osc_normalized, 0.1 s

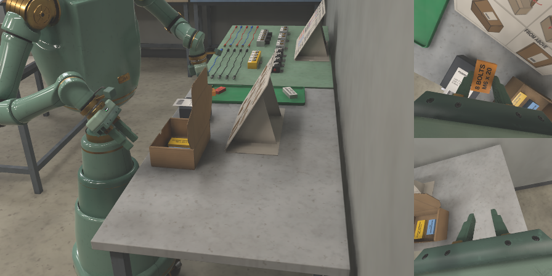R 406 -291 226, 62 28 -74, 39 -92 -2, 36. L 276 318 143, 14 11 -98, 64 -77 1, 41. Base. Camera 1199 -1146 805, -48 75 -45, 85 52 -4

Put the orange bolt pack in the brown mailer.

[0.000, 0.000, 0.000, 0.000, 0.000, 0.000, 0.34, 0.027, -0.183, -0.007, -0.004, 0.000, -0.068, 0.52, 0.000, 0.000, 0.000]
